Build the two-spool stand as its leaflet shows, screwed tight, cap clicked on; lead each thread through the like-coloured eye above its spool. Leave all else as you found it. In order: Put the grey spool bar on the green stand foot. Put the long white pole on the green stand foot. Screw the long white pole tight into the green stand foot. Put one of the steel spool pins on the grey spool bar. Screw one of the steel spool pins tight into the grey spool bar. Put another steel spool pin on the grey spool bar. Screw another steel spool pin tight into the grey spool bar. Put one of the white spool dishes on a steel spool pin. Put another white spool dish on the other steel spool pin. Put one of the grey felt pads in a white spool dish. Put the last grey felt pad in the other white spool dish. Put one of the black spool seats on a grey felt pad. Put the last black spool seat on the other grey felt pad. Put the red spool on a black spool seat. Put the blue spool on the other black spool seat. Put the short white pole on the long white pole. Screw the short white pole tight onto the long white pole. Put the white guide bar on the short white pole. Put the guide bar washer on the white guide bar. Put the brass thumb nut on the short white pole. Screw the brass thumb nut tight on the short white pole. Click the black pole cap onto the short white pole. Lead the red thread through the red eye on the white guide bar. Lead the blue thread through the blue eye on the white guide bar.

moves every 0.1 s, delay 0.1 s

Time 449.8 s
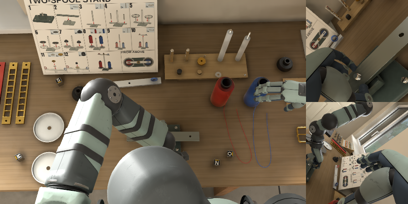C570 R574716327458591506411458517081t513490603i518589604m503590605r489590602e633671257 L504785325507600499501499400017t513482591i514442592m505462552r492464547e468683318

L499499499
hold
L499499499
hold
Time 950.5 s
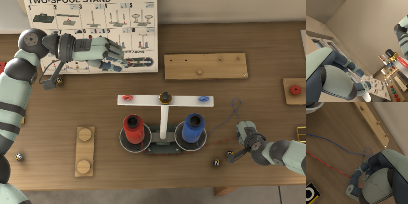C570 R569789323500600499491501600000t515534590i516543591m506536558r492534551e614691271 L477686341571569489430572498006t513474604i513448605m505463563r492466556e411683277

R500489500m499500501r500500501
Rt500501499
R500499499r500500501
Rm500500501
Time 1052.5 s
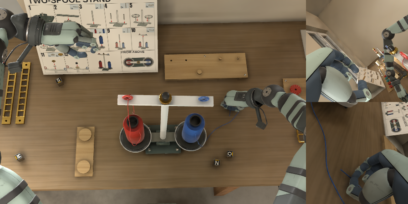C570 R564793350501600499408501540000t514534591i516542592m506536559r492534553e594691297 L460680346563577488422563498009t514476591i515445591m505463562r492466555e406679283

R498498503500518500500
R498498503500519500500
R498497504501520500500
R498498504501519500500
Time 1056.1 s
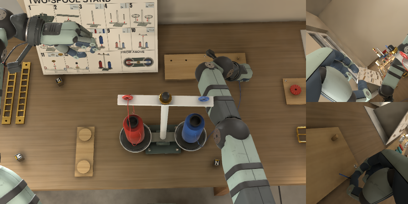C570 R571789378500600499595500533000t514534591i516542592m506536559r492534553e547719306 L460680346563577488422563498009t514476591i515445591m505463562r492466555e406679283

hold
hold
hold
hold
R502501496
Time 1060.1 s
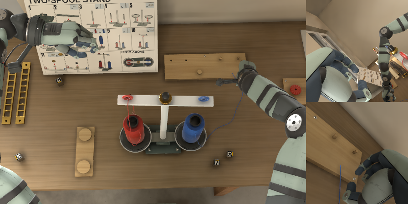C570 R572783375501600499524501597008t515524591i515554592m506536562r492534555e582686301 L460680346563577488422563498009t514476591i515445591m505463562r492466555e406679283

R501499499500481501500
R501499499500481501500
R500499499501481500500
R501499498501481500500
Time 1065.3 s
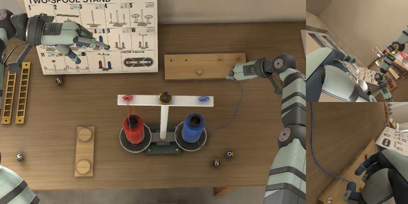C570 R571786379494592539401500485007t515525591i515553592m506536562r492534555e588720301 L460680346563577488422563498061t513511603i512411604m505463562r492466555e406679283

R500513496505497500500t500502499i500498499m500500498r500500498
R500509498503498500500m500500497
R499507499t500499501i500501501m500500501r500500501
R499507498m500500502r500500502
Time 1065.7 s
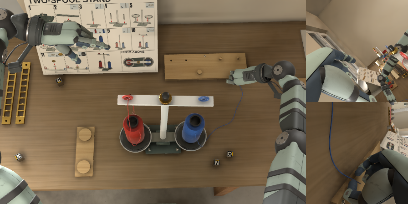C570 R571792378491589545402500480004t515528590i515551591m505536560r492534554e587725299 L461680346563577488422563498061t513511603i512411604m505463562r492466555e406679283

R499504498
hold
hold
Rt501497503
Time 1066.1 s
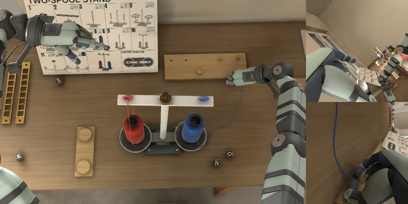C570 R571793378491589546402500480004t514528589i515553592m505536562r492534556e586728299 L460680346563577488422563498061t513511603i512411604m505463562r492466555e407679283

Rt500501502i500496500
Rt500503502i500495500
Ri500495500
Rt501502502i501495500
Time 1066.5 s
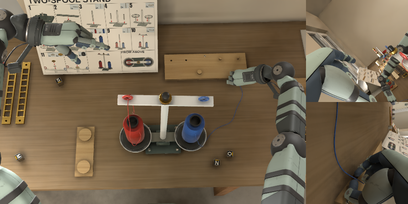C570 R571793378491589546402501480001t514529589i515550592m505536562r492534556e586728299 L460680346563577488422563498061t513511603i512411604m505463562r492466555e407679283

Ri501495500
Rt501501501i501495499
Rt501502501
Ri500497499
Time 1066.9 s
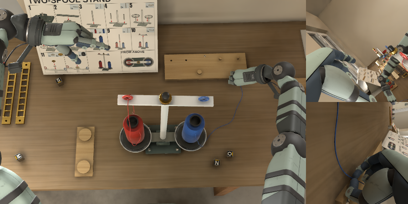C570 R572793378491589546402500480000t514531589i516545592m505536562r492534556e586728299 L461680346563577488422563498061t513511603i512411604m505463562r492466555e407679283

Rt501502502
Ri500497500
Rt501502502i501496499
Rt501503502
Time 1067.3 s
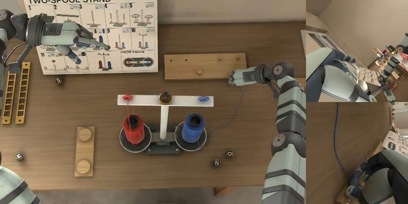C570 R571793378491589546402500480000t514533589i516543592m505536562r492534556e586728299 L461680346563577488422563498061t513511603i512411604m505463562r492466555e407679283

Rt500503501
Rt500499501i500499499
Rt500501499i500496497m500500499r500500499
Rt501502499m500500498r500500497
Rm500500497
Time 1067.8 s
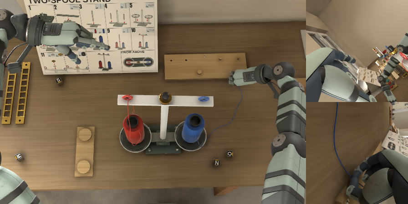C570 R571793378491589546402500480000t514533589i516542592m505536562r492534556e586728299 L460680346563577488422563498061t513511603i512411604m505463562r492466555e407679283

Rm500500497
Rm500500497r500500498
Rr500500498
Rm500500498r500500498
Rm500501498r500501498
hold
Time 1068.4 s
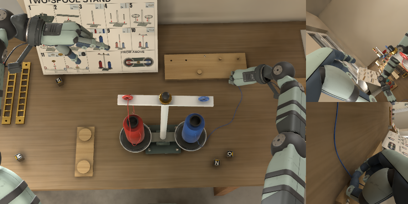C570 R571793378491589546402500480000t514533589i516542592m505537556r492535550e586728299 L460680346563577488422563498061t513511603i512411604m505463562r492466555e407679283

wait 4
R497498498
R497492497500500500500t501501501
R498485495m500500501r500500501
R500480492i501497498e509480501
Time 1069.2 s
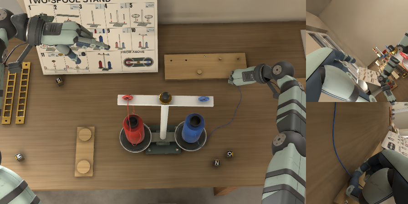C570 R571793379491589545402500480000t514533590i516542592m505537556r492535550e587726299 L460680346563577488422563498061t513511603i512411604m505463562r492466555e407679283

R500479490m500499502
R500481490
R500487492r500499501
Rm500500501
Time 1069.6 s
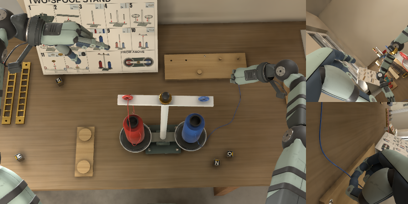C570 R571784376492589546402501481000t515533590i517541592m505536558r492535551e591714300 L460680346563577488422563498061t513511603i512411604m505463562r492466555e406679283

hold
R499500498
hold
hold
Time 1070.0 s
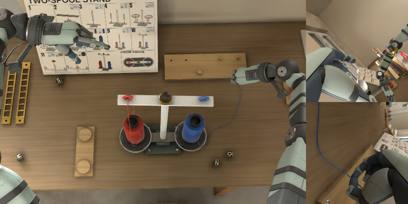C570 R571784376491589545402500480000t515533590i517541592m505537558r492534552e591714300 L460680346563577488422563498061t513511603i512411604m505463562r492466555e406679283

hold
Rr500500501
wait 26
R498492493501500500500
R497485487
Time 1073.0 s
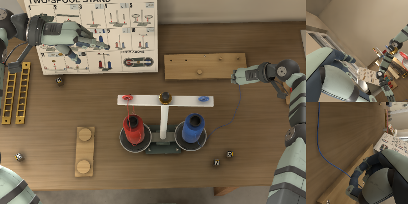C570 R571784375491589545402500480000t515533590i517541592m505537558r492534552e591714300 L460680346563577488422563498061t513511603i512411604m505463562r492466555e406679283

R497478482501501500500
R497476479501502500500
R498475479502502500500
R498475479502502501500
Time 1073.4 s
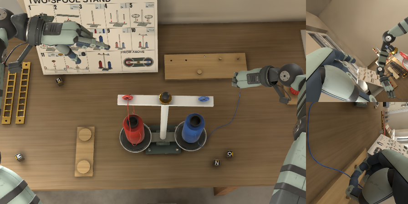C570 R570775369492588548402501483000t515533590i517541592m505537558r492534552e589696300 L460680346563577488422563498061t513511603i512411604m505463562r492466555e406679283

R498476479
R498477480501501500500
R499480483501501500500
R499485487501501500500
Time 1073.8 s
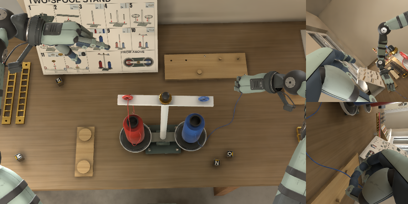C570 R570765361493586550401501485000t515533590i517541592m505537558r492534552e587680297 L461680346563577488422563498061t513511603i512411604m505463562r492466555e406679283

R500492493
hold
R500499499
hold
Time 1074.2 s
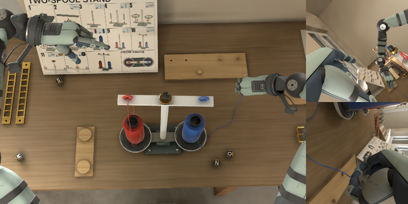C570 R569762358493586551401501485000t515533590i517541592m505537558r492534552e586674295 L460680346563577488422563498061t513511603i512411604m505463562r492466555e406679283

hold
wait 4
R500500499
R500501499500501500500
R499502499500502500500e505501498
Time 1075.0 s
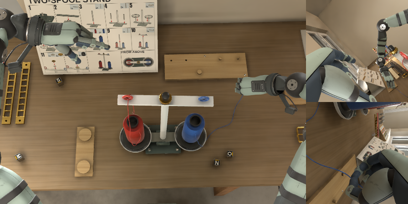C570 R569762359493586551401501486000t515533590i517541592m505537558r492534552e586674295 L460680346563577488422563498061t513511603i512411604m505463562r492466555e406679283

R497504500500504500500e508500496
R496505500501505500500e510500495
R495506499501506500500e511500495
R493505498501506500500e513500493
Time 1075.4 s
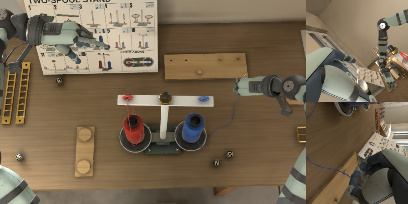C570 R568764359496586551400501491000t515533590i517541592m505537558r492534552e589674293 L460680346563577488422563498061t513511603i512411604m505463562r492466555e406679283

R490503497501506500500e516500491
R487500495501505500500e520501488
R484496493501504500500e523502486
R483491491501503500500e525504484
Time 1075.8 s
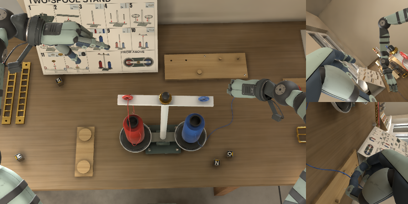C570 R564766358500585552400501499000t515533590i517541592m505537558r492534552e596673289 L460680346563577488422563498061t513511603i512411604m505463562r492466555e406679283

R482484489501502500500e527505481
R484478487501501500500e529509479
R487473484501499500500e529512478
R491470482501497500500e527514478
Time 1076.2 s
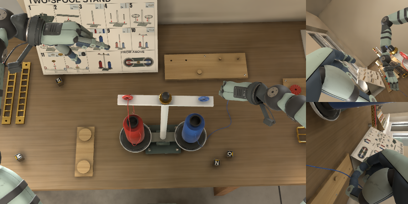C570 R556758353501584554400501502000t515533590i517541592m505537558r492534552e607675280 L460680346563577488422563498061t513511603i512411604m505463562r492466555e406679283

R495467481501496500500e525516478
R501466480501496500500e522517478
R506467480501497500500e520517478
R510469479500497500500e517516480
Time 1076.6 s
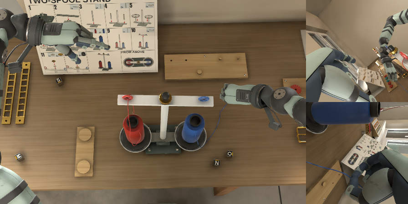C570 R555745346498583556400500496000t515533590i517541592m505537558r492534552e619681269 L460680346563577488422563498061t513511603i512411604m505463562r492466555e406679283

R513472479500497500500e514515481
R515475480e512514482
R515478481501499500500e510513483
R515482482e508511485
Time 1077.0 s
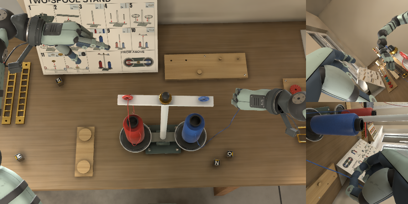C570 R561732337496582556400500493000t515533590i517541592m505537558r492534552e627690258 L461680346563577488422563498061t513511603i512411604m505463562r492466555e407679283

R514486484e506510488
R512490488
R508493492
hold
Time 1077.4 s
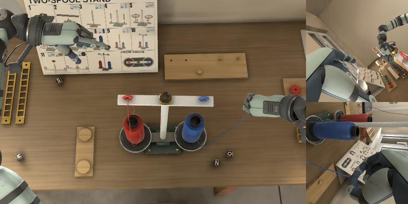C570 R566728332496582557400500493000t515533590i517541592m505537558r492534552e629693254 L461680346563577488422563498061t513511603i512411604m505463562r492466555e407679283

hold
hold
hold
hold
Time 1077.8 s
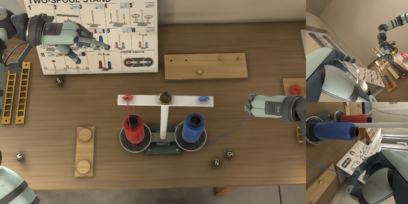C570 R566727332496582556400500493000t515533590i517541592m505537558r492534552e629693253 L461680346563577488422563498061t513511603i512411604m505463562r492466555e407679283

hold
hold
hold
hold
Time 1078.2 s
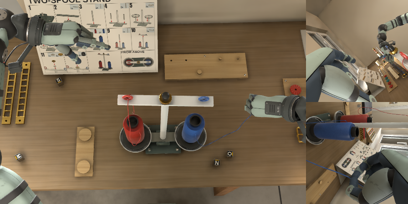C570 R566727332496582556400500493000t515533590i517541592m505537558r492534552e629693253 L461680346563577488422563498061t513511603i512411604m505463562r492466555e407679283

hold
hold
hold
hold
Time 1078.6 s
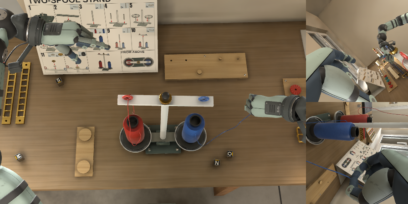C570 R566727332496582556400500493000t515533590i517541592m505537558r492534552e629693253 L461680346563577488422563498061t513511603i512411604m505463562r492466555e407679283

hold
hold
hold
hold
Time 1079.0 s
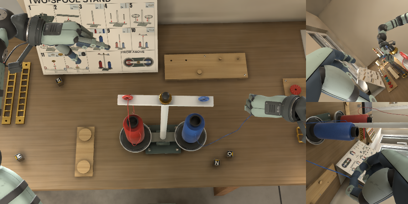C570 R566727332496582556400500493000t515533590i517541592m505537558r492534552e629693253 L461680346563577488422563498061t513511603i512411604m505463562r492466555e407679283

hold
R496493493 L509500498t500496501i500508502
R492486488501500500500 L520501497t500492501i500512502
R488479482 L534503496t500489501i500514501
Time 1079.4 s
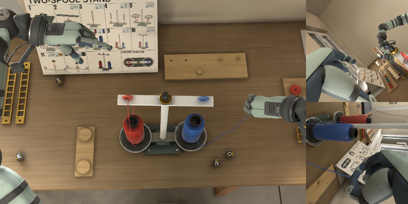C570 R565726330496582557400500493000t515533590i517541592m505537558r492534552e629693253 L463680346563577488422563498058t513509604i512415605m505463562r492466555e407679284

R486476478501501500500 L543504496t500489501i500512500
R484474477501501500500 L549504496i500511500
R484473477501501500500 L551504496i500511500
R481474478501501500500 L552504496t499497498i500511500
